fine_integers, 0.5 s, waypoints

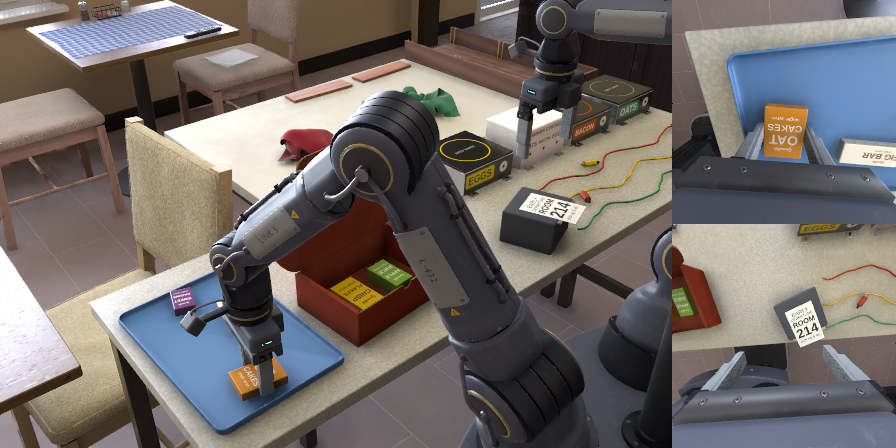R 377 -236 233, 0 0 -100, 0 -100 0, 110. L 413 367 19, 0 0 -100, 99 -16 0, 54. Base. Camera -290 736 776, 68 -51 -53, -62 -79 -3
37736,-23646,23335,-31412,3,29,11000,41299,36721,1890,23860,20381,-42,5395,0,0,0

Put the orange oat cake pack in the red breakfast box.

37756,-23714,23314,-31425,4,-45,11000,41687,34752,7415,24999,18955,15,5273,-17,5,0
